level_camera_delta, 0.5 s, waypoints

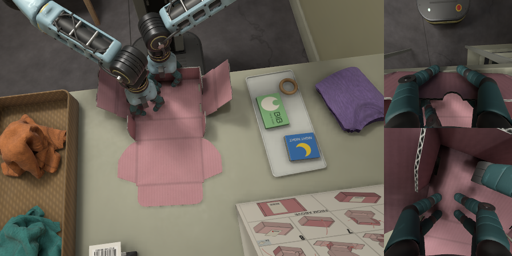R -155 709 321, 0 100 -1, 94 0 35, 21, tips 18 -19 131, 19 19 131, -19 19 131, -19 -19 131. L -100 709 413, 0 100 0, 100 0 6, 30, tips 19 23 131, 19 -23 131, -19 -23 131, -19 23 131. Base. Camera 1507, -2 94 33, 100 2 0

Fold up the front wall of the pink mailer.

R499510502501500499507t500496502i500503502m500501501r500500500 L501510499501500500501t500500500i500499499m500500499r500500500 B500500500
